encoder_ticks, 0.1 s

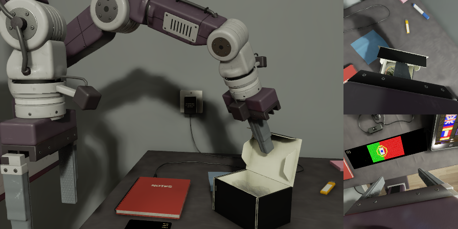R joints -6 4 140 0 37 6, 288 -165 876, 0 0 -100, 0 -100 0, 110. L joints -12 50 63 -28 54 68, 625 168 897, 35 31 -88, 67 -74 0, 0. Torso joints 569. Camera 540 -561 1096, -17 97 -18, 98 18 -1
1983,2089,3639,2047,2465,2114,110,1911,2614,2764,1728,2658,2827,0,569

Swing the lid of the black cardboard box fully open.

1983,2088,3639,2047,2465,2114,110,1939,2681,2688,1726,2649,2800,0,569
